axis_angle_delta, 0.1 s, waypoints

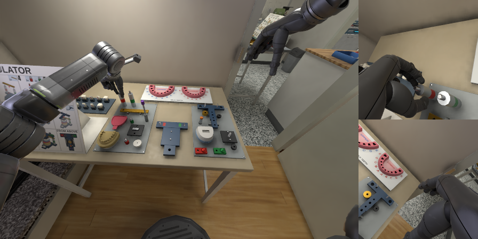R 507 -358 1107, 0 0 -100, 100 0 0, 96, tips 15 -12 123, 21 106 124, 4 106 125, -13 107 122, -28 104 102. L 714 154 907, 0 0 -100, -87 -50 0, 25, tips 15 -27 124, 23 -66 125, 6 -67 125, -10 -41 66, -22 -39 60. Base. Camera 171 -19 1251, 67 -16 -72, -20 -98 4

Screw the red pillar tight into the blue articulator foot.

right position: 0.0 0.0 0.0; rotation: -0.66 -0.73 -0.16 0.1
left position: 0.0 0.0 0.0; rotation: 0.55 -0.15 -0.82 0.3; gripper: 1.5; thumb: 0.0 -0.4 0.0; index: 0.0 0.7 0.0; middle: 0.0 0.6 0.0; ring: 0.0 0.1 0.0; little: 0.1 0.1 0.0
